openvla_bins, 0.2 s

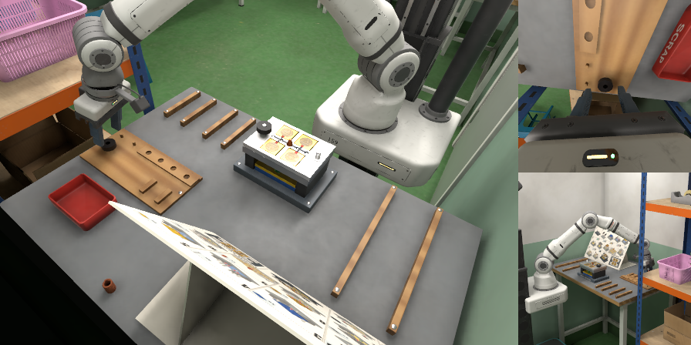R -339 -90 716, -29 57 77, -35 68 -64, 48. Camera 545, 6 -67 -74

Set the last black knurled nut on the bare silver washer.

124 136 138 128 128 128 112
